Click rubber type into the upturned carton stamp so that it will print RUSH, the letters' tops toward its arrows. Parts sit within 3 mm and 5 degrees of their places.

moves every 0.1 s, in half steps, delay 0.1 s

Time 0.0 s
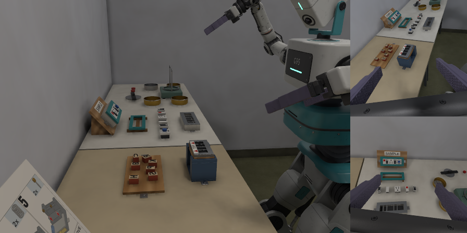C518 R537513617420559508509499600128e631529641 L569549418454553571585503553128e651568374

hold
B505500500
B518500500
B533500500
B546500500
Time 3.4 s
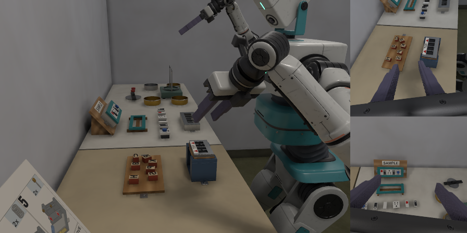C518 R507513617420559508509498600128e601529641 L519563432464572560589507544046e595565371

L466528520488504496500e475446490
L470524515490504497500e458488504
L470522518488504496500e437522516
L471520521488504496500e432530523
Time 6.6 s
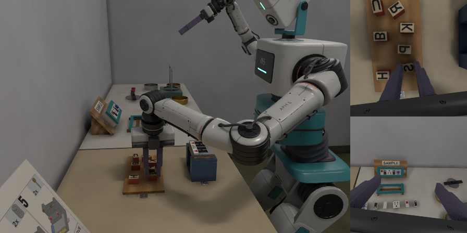C518 R507513617420559508509499600128e601529641 L482622460496599517598500518027e543566402

hold
L500496500
L502474501
L504452501501496498500
L508446503500480497500
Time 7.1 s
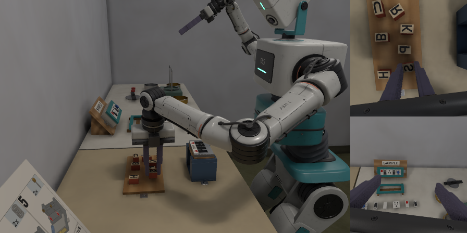C518 R507513617420559508509498600128e601529641 L482618460496598517598501519026e543566402

L513448506497460493500
L517450510495440489500
L522450513494426488500e484474508
L526456516492418487500e483458503
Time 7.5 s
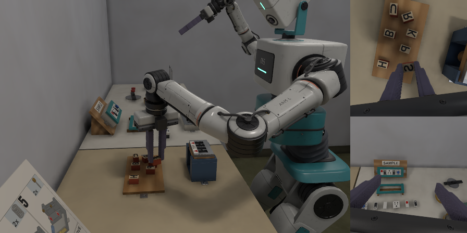C518 R507513617420559508509498600128e601529641 L485608461496599514589497545026e541562402

L528462515494416488500e484446498
L528466515494414491500e487446498
L528470515493414493500e488452504
L530474516492414494500e488454506
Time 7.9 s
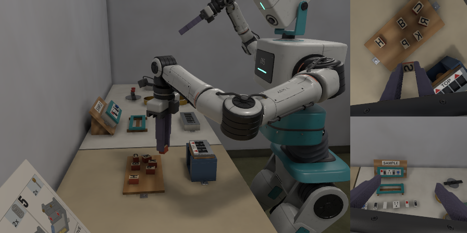C518 R507513617420559508509498600128e601529641 L491599464497600507545495589026e537551403

L532478518492414494500e489454509
L534482517492414497500e491456506
Re503498500 L536482518493416500500e491452509
L536484518493414500500e490464515
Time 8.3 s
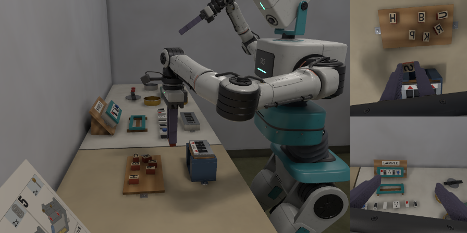C518 R507513617420559508509498600128e601529641 L499594468498600498474501597026e535541404

L535486520492414501500e491456520
Re500502500 L539492521490414503500e489462522
L541490522491414506500e489472526
L543496523491416506500e490462527
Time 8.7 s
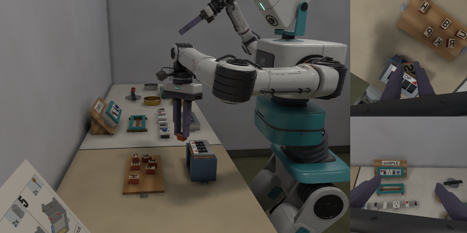C518 R507513617420559508509498600128e602529641 L507591473499600491421505561026e533532408

L543502523491420506500e491466526
L532500518494444505500e494478518
L519502508498472503500e499486509
L509502504499484502500e499492504
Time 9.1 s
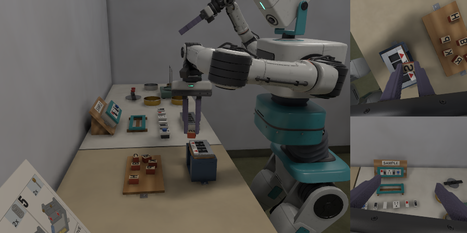C518 R507513617420559508509499600128e601529641 L515591477500599485401503517026e531526413

L508502506500486500500e498496506
L510502507499488502500e498494506
L510502507499488502500e501482506
L510502507499488502500e503466510
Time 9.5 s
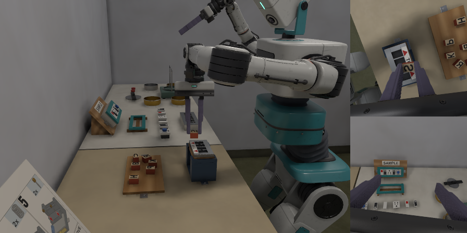C518 R507513617420559508509499600128e601530641 L517591478501599485400502507026e531524415

L520504514498492499500e514414529
L519504511498492499500e536354553
L509502501498484503500e550356558
L514508505499482504500e543398557
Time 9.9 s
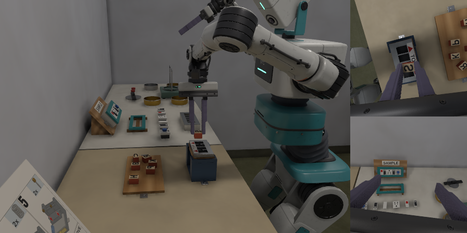C518 R507513617420559508509498600128e601529641 L520592480502598483400501498026e535505421

L519514508500488503500e532434555
L511512505e517466532
L504506501500498500500
hold
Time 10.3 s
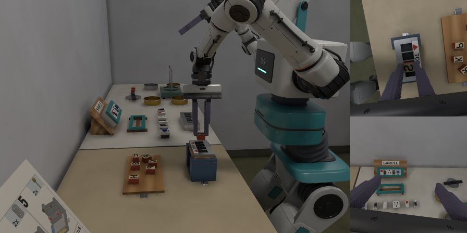C518 R507513617420559508509499600128e601529641 L523595481501599483400499491026e542489432

L500502500
hold
hold
hold
L497514500
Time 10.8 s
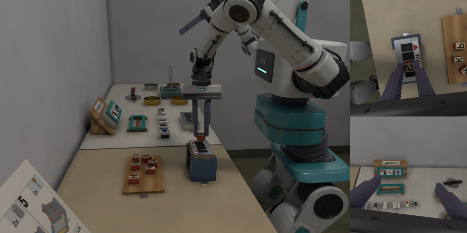C518 R507513617420559508509499600128e601530641 L523595481501598483400500490026e542489432

L496528502500498500500e494504518
L496528502e497500522
L497520500e498500516
L500518500e498502513
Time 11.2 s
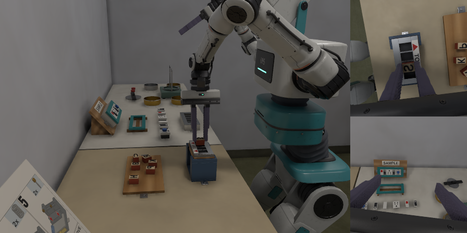C518 R507513617420559508509499600128e601529641 L522600482502598483401500489027e541490435

L501520498e498502513
L500524500e495504514
L498530499e492508514
L498520499e496506509
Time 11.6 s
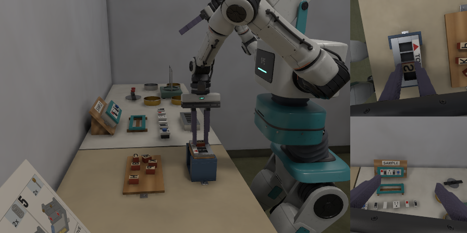C518 R507513617420559508509499600128e601530641 L523603482501598483401500489029e541490437

L498524499e495508511
Le493508510
L498526499
hold
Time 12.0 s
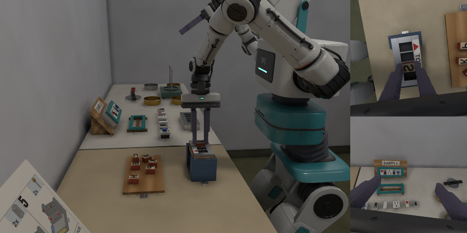C518 R507513617420559508509499600128e601530641 L523603482502598483401500489029e541489438

hold
L498514499500500500510
L498504499500500500514
L498502499
hold
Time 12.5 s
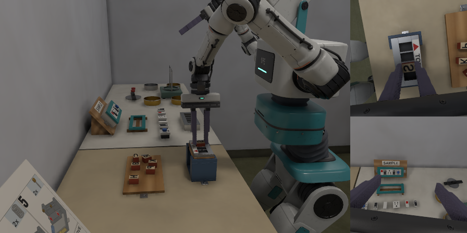C518 R507513617420559508509499600128e601530641 L523603482502598483401500489029e541489438

hold
hold
hold
L499496502500500500503
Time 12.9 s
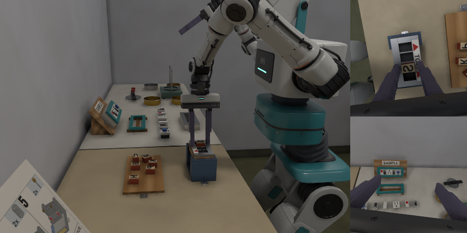C518 R507513617420559508509498600128e601529641 L522603481502598483401500489043e541489438

L493478503500502500500
L483458503500506500500
L461450507502518501500
L435452512503536502500
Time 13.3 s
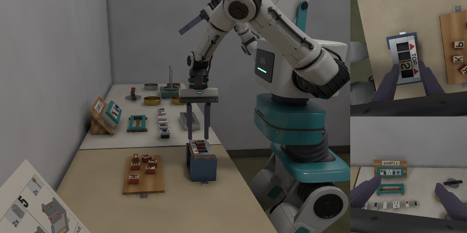C518 R507513617420559508509499600128e601529641 L520597482501598483400500493046e542488437

L415468516502552504500
L404486518500564507500
L402500517497572508500
L404512518496576509500
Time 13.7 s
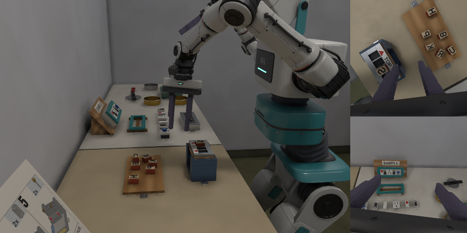C518 R507513617420559508509499600128e601530641 L501591486491599485406496534046e539491435

L407524517495576511500
L411534518492574511500
L414544517489572512500
L417554517487568511500
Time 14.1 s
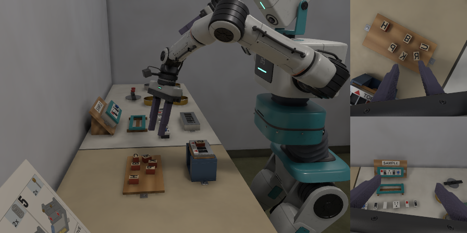C518 R507513617420559508509498600128e601530641 L481596489477597489439495579046e533501437

L425560516487558511500
L439562513490546510500
L454556509495528507500
L468544507498512503500e487548508
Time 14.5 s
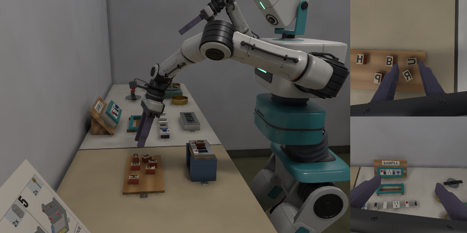C518 R507513617420559508509498600128e601529641 L467607492468594491472499596046e528512442

L484528506e492536501
L496514502e497514500
L500504500
hold
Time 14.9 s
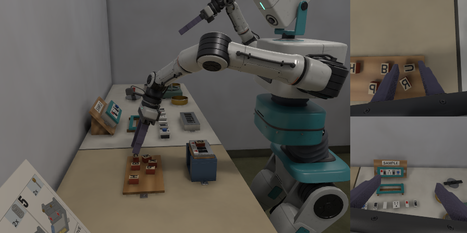C518 R507513617420559508509498600128e601529641 L463614493467594492477500597046e526520443

L500502500
hold
hold
hold
L500516500
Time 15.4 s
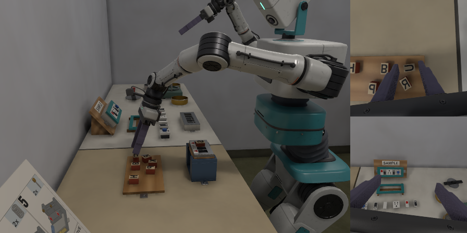C518 R507513617420559508509498600128e601529641 L463614493467594492477500597046e526520443

L500532500
L500534500
L500526500500500500468
L502514501
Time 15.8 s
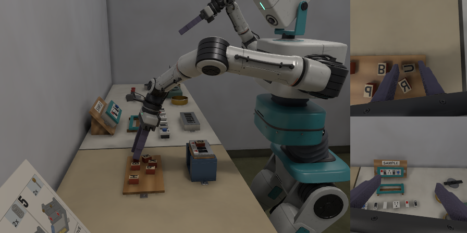C518 R507513617420559508509499600128e601529641 L463620493467594492477500597046e526523444

hold
hold
hold
hold
